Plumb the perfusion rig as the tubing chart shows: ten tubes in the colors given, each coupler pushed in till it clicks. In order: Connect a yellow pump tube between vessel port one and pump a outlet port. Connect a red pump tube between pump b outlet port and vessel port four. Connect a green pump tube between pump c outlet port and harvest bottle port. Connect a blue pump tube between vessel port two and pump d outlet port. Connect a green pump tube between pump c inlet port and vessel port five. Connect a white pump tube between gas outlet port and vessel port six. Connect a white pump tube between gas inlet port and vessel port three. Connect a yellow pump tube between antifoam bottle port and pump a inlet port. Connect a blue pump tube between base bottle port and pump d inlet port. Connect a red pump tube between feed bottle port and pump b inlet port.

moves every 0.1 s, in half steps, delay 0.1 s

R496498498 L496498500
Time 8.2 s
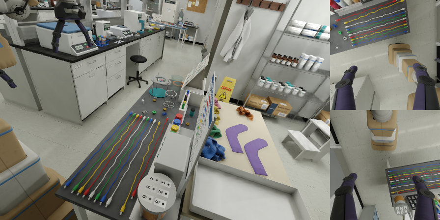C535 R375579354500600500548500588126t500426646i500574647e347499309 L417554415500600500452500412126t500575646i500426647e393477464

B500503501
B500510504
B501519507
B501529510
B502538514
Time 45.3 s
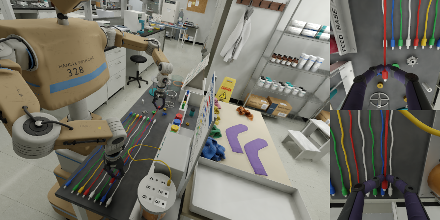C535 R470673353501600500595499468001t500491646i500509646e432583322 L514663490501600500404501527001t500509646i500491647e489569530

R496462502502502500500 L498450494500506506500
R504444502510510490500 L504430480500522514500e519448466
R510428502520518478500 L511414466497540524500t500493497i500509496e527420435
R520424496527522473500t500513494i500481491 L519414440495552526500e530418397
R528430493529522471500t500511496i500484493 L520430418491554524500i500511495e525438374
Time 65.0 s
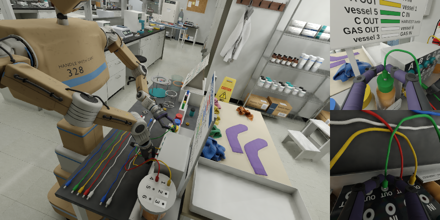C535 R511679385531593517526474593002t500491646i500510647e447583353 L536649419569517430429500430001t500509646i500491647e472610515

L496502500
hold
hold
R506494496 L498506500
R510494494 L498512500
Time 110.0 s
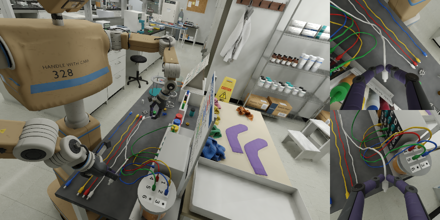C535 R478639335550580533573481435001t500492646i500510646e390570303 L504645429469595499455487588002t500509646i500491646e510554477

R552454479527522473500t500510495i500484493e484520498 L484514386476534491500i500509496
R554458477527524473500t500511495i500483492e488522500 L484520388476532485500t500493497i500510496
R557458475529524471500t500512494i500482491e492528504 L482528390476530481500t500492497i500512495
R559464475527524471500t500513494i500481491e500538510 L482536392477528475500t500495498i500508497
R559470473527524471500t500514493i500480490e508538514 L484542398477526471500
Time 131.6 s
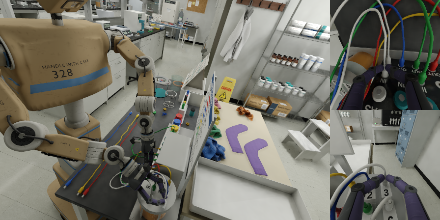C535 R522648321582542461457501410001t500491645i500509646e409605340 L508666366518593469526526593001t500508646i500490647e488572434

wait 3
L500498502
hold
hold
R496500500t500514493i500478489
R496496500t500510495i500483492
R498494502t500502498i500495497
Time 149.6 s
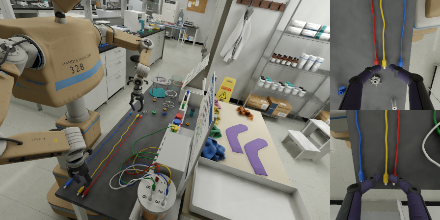C535 R436682346500600500596500470017t500483646i500516647e408585308 L475675483500600500403500526017t500517646i500483647e478573526

R498520502 L498558500500498498500e488550496
R498512502 L496542500e488542500
R498506502 L498524502
R496508502 L498514502
R496512502 L498514502
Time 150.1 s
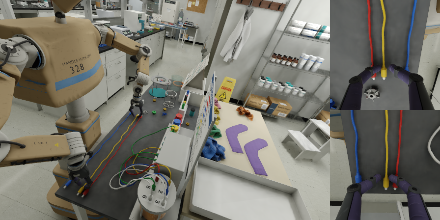C535 R436686346500600500596500470017t500483646i500516647e408587308 L475686483500600500403500525017t500517646i500483647e476582525

R496508502 L496510502
R498504502
L498502502
Li500501500
hold
hold
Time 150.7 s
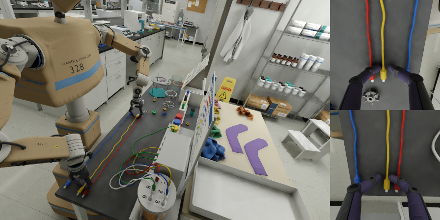C535 R435687346500600500596500470016t500483646i500516646e408588309 L475687483500600500403500525016t500517646i500484646e475583525

R500500500t500505500i500495500 Lt500496500i500505500
R500500498 L500500504
Rt500505500i500495500 Lt500495500
Rt500505500i500495500 Lt500496500i500504500
Rt500505500i500495500 Lt500496500i500504500
Rt500505500i500495500 Lt500496500i500502500
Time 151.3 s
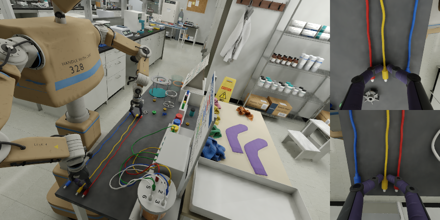C535 R435687346500600500596500470004t500490646i500511647e408588309 L475687483500600500403500525006t500511646i500489647e475583525

Rt500503499i500495498 Lt500497499i500505498
Rt500510496i500486494 Lt500492496i500513494
R500496502t500516493i500478489 L498496500t500487493i500520489
R500488504t500517492i500476488 L500490498498500500500t500486493i500521489
R504468508500496498500t500514493i500479489 L502472494496498500500t500487494i500520490
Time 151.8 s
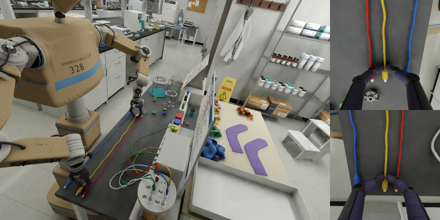C535 R436686346500600500596500470001t500492646i500509647e408588309 L475687483500600500403500525001t500509645i500491645e475582526

R508444516500490496500t500509495i500485493 L506456488492496498500t500492496i500514494
R519420528498478492500t500506497i500490496 L518440480480488494500t500496499i500507498
R533404539498464488500e540464503 L535428471468480491500i500506498
R547402549498456486500e566446513 L547428467460476491500t500496499
R561404557498454486500e586430524 L555430461456474489500
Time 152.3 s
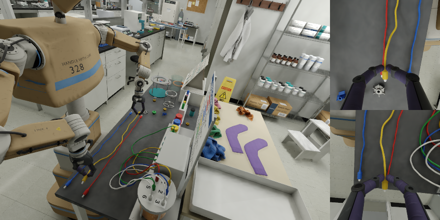C535 R443667354509600501599491494002t500491646i500509647e416579308 L482671476507598480401509511002t500510646i500491646e474575537

R573412562496452486500e595420536 L561434457454474487500
R577426564496454486500e589416546 L561440457454474489500
R583436566498454486500e573436552 L563442455454474489500
R589448570498452486500e559462547 L567444453454472487500t500495498i500508497
R592462572500454484500e549482551 L567448451454472487500t500494497i500509496
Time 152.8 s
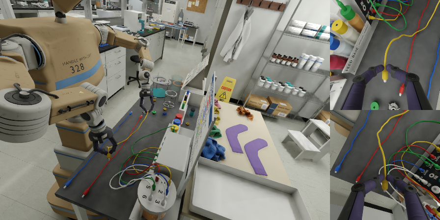C535 R464648371521598505591479536002t500491646i500509647e436562320 L500656464525581447403518482002t500510646i500491646e467575549

R598474576500452484500t500508497i500488495 L569448449454472487500t500493497i500511496
R600488576498452482500 L569454449454474487500t500492497i500512495
R596502572498454482500t500510496i500486494 L569458449454474487500e496540482
R593520568500454484500i500485493 L571462447454474487500t500490496i500514494e501546470
R591534566500454484500t500511495i500483492 L571466445456472487500t500490495i500516493e503554456
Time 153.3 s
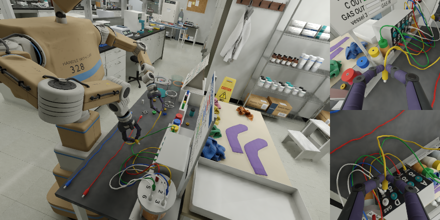C535 R491647391530594515564469570001t500491646i500509647e448563335 L520643450548551429413514452001t500509646i500491646e465584547

R581546558500458484500 L567476445458474489500t500489495i500517492e503560444
R573556554500460484500t500513494i500481491 L565484445460476489500t500488494i500518491
R559558541500466484500t500509496i500486494 L555496453466478489500t500487494i500519491
R541554529500472486500t500506497i500491496 L543506461472482491500t500486493i500520489
R528550521500478490500 L531516469480488494500t500490495i500516492
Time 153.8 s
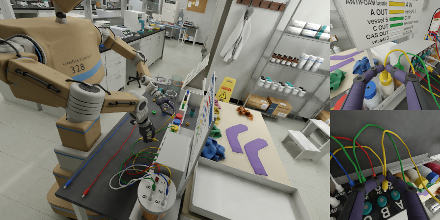C535 R509660404534591525533463587001t500491646i500509647e453572349 L537639438566523428426503433000t500509646i500492646e465598532

R520542514500486494500 L519522474486492496500t500494497i500509496
R512530508500492496500 L510520484t500495498i500507497
R506520506 L504514490
R500512502 L500508494500498500500
R498506502 L498504496
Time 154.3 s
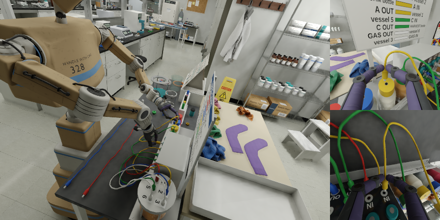C535 R513668407534590528525462589002t500491646i500509647e453578355 L541644434569518429428500430002t500509646i500491646e463604524

R498500500
hold
hold
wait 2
R496498498
R494498498 L496496498
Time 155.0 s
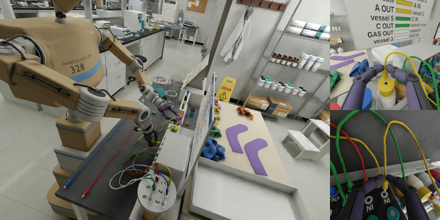C535 R513669407534590528525462589002t500491646i500509647e453578355 L541644434569518430429500430002t500509646i500491646e463604523

R494496498
hold
hold
hold
R506494496 L494504500
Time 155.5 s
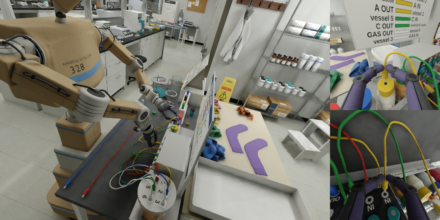C535 R513669407534590528525462589002t500491646i500509647e453578355 L541644434569518430429500430002t500509646i500491646e463604523

R514490494 L490512500
R516492494 L492512500
R510498496 L498506498
R506502498 L500504496
R504502500 L502504496
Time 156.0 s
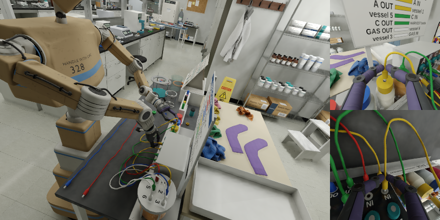C535 R517668406534590528525462589002t500491646i500509647e453578357 L540647434569518430429500430002t500509646i500491646e462606521

R504500500 L500504496
R504498498 L498504498
R502492496 L496502502
R500486494t500507497i500490496 L494502504
R500482492 L494502506
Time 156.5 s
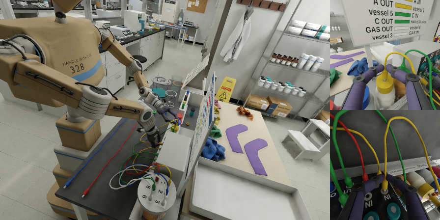C535 R517668406534590528525462589002t500491646i500509647e454578358 L541648434569517430429500430002t500509646i500491646e462607520

R500482492 L494502506
R502486494 L494502506
R502492496
hold
hold
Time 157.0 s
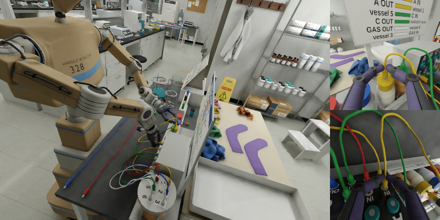C535 R517666405534590528525462589002t500491646i500509647e454577357 L540649435569517430429500430002t500509646i500491646e461607521

hold
R506496496 L498506500
R510496494 L498512500
R516494492 L498518500
R518494490 L498524502
R522494488 L498528502
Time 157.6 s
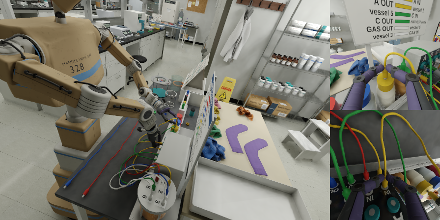C535 R518666405533590528525462589001t500491646i500509647e454577359 L540650434569516429428500430002t500509646i500491646e461608519

R528494489 L498532502e486518482
R530494487 L498536502e484518484
R526496487 L498538504e486516486
R526494487 L498538504e490512488
Rt500508497i500489495 Le494506492
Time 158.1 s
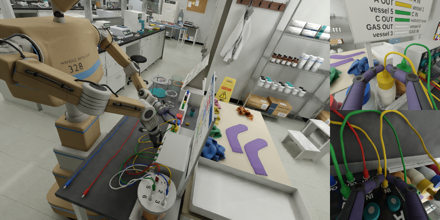C535 R520666405532590529525462589001t500491646i500509647e454577362 L540651435569514429429500430002t500509646i500491646e459610516

R518496490i500487495 L498522500
R510496494t500509496i500486494 L496510500t500493497i500510496
R504496496t500510496i500485494 L496502500i500511496
R498496498t500508497i500488495 L496496500t500495498i500509497
Rt500506498i500491497 L496496500
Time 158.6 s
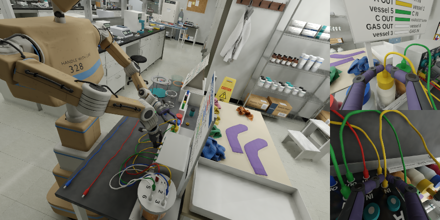C535 R519666405534590528525462589001t500491646i500509647e454577359 L540651435569517430429500430001t500509646i500491646e459610519

hold
hold
hold
R498496500t500505498i500492497 Lt500496498i500507497
Rt500500499i500498498 L498496500t500500499i500501498
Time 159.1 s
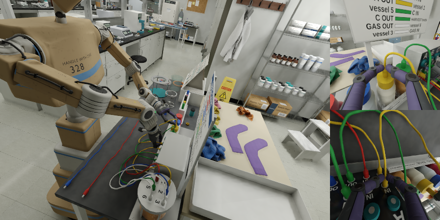C535 R519666405534590528525462589001t500491646i500509647e454577358 L540651435569518430429500430002t500509646i500491646e459610520

R496498500t500494499i500505499 L498494500t500505500i500495500
R494498500t500493500i500507500 Lt500507500i500493500
R492494498t500493500i500507500 L496494502t500507501i500493501
R490486496 L490492506t500503501
R478474488500504502500t500499500i500502500 L478492518502502500500t500501500i500498500
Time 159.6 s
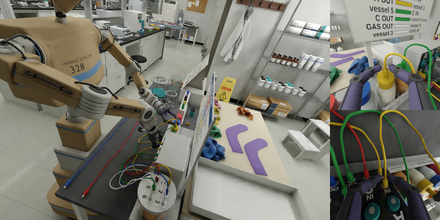C535 R519666404535590528525462589016t500483646i500516646e454576356 L540650435569518430429500430016t500517646i500484646e459609521

R460464479500510504500 L463490529508506500500
R437460465500524508500e487472436 L447490545520514504500e506464578
R417462454502534512500e479474430 L433492553532520507500e512442592
R403470448502542514500e473484431 L425494558540526509500
R393476444502546516500e469490435 L417496562544530511500
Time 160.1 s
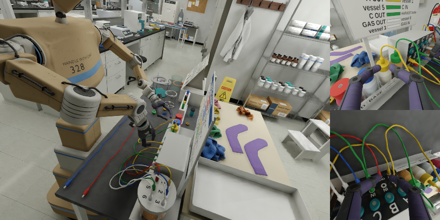C535 R502657395534592521548464580017t500483646i500517646e449570339 L525649447558536427420510441017t500517646i500483646e459599542

R391484444502548518500e471490445 L417498560546530511500
R389490444502548518500 L415502558546530511500
R389496444502548518500 L415504556546530511500
R389500444502548518500 L415506554546530511500
R387504442500548518500 L415508554548530513500
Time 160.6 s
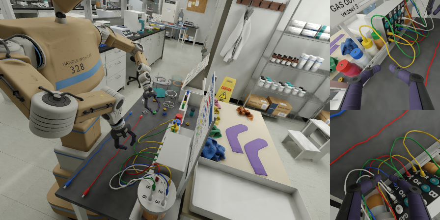C535 R473655380527596509581472551017t500483646i500517646e440569325 L503651462535568436407520470017t500517646i500483646e459582556

R391506444500546518500 L417510552546530513500
R391510444502548518500e471486467 L417514552546530513500e524460489
R391512444502548518500e469482467 L417518550548528511500e533466475
R391516446502546520500e459498465 L419520550548528511500
R391520446502546520500e449508461 L417526548548530511500
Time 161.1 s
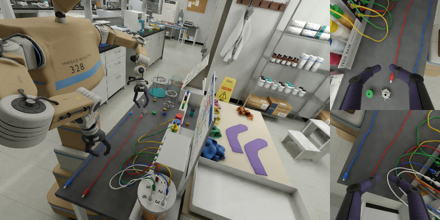C535 R445657365515599502598485512017t500483646i500517646e431568315 L481656476514591462401517503017t500517646i500483646e464574554

R399526448500544516500 L423532544544528511500
R411528454500540514500 L435534539540524511500
R425532462500534514500 L447536533536520509500
R441534471502530512500 L457538525532518507500
R456536479500522508500 L470538517522514506500
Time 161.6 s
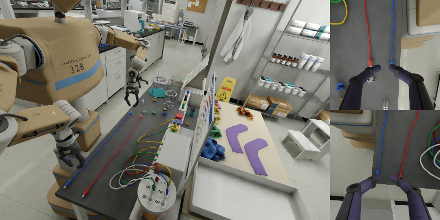C535 R424666354502600500597498477017t500483646i500517646e415572306 L464666487502600493404504527017t500517646i500483646e472576539

R470532485500514504500 L482532510514508504500
R482526494 L490526508
R492518498500502500500 L494518504504502500500
R496510502 L496510502
R498504502
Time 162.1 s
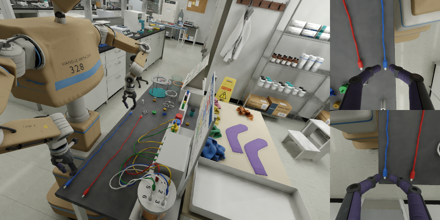C535 R419673352500600500596500471017t500483646i500517646e410576305 L462673488499600500405499531017t500517646i500483646e473580535

R498500502
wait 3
L500500502
R500498504
hold
L498498502
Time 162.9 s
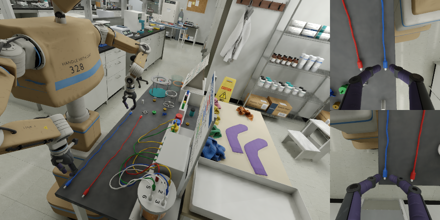C535 R420673352500600500596500471017t500483646i500517646e411576305 L462673488500600500405500531017t500517646i500483646e473581535

hold
L498498502
R498500502 L498500502
R498506502500502500500 L498508502
R500518502 L498518502
R500536502 L498534502500498498500
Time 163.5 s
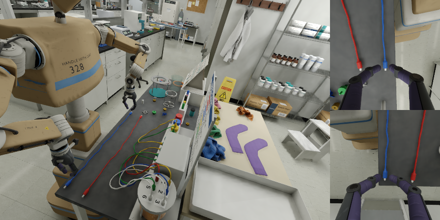C535 R420675352500600500595500470017t500483646i500517646e411577306 L462675488500600500405500531017t500517646i500483646e472582535

R500548502 L498548502
R498544502502500500500 L498544502498498500500e492520498
R498532502 L498534502e494514498
R498522500 L498522502
R498516500 L498516502500500498500
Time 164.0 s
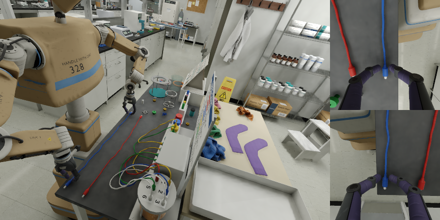C535 R420686352500600501595501470017t500483646i500517646e410583307 L462686489500600500405500530017t500517646i500483646e470587534

R498508502 L498510502
R498504502
hold
Lt500496499i500506498
Lt500490497i500514495
Lt500501501i500499501
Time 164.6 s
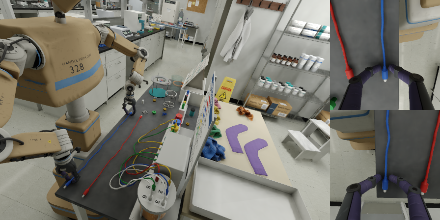C535 R420687352500600501595500470017t500483646i500517646e410584308 L462687489500600500405500530012t500515645i500486645e470588534

Ri500500501 L498498500i500495502
Li500492503
Rt500505500i500496500 Lt500497501i500503501
R498500500i500495500 L498500502i500504500
Rt500505500 L500502504t500495500i500505500
